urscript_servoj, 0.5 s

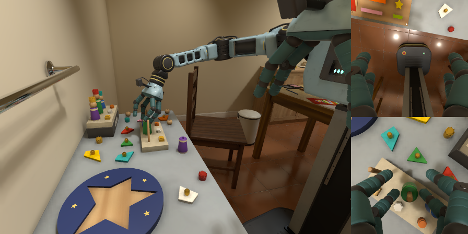R joints 65 75 -75 86 93 -52 72, 564 -419 101, 45 21 -87, 42 -91 0, 48, tips 19 -32 131, 19 32 131, -19 24 134, -19 -25 133. L joints 107 27 -86 98 -73 99 -17, 432 58 296, 0 0 -100, 0 -100 0, 112, tips 19 66 131, 19 -66 131, -19 -66 131, -19 66 131. Torso joints 624. Base. Camera 700 203 368, -37 -84 -39, -92 39 2
servoj([1.1385, 1.3050, -1.3120, 1.5030, 1.6203, -0.8991, 1.2617]) # right
rq_move(145) # right
set_thumb([0.019, -0.032, 0.131]) # right
set_index([0.019, 0.032, 0.131]) # right
set_middle([-0.019, 0.024, 0.134]) # right
set_ring([-0.019, -0.025, 0.133]) # right
servoj([1.8741, 0.4732, -1.5029, 1.7071, -1.2731, 1.7340, -0.3027]) # left
rq_move(0) # left
set_thumb([0.019, 0.066, 0.131]) # left
set_index([0.019, -0.066, 0.131]) # left
set_middle([-0.019, -0.066, 0.131]) # left
set_ring([-0.019, 0.066, 0.131]) # left
set_torso([0.624])
set_base([0.000, 0.000, 0.0000])

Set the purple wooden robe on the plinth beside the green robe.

servoj([1.2337, 1.3666, -1.2267, 1.6288, 1.6341, -1.0797, 1.3002]) # right
rq_move(159) # right
set_thumb([0.019, -0.029, 0.131]) # right
set_index([0.019, 0.030, 0.131]) # right
set_middle([-0.019, 0.030, 0.132]) # right
set_ring([-0.019, -0.030, 0.132]) # right
set_base([0.000, 0.000, 0.0002])
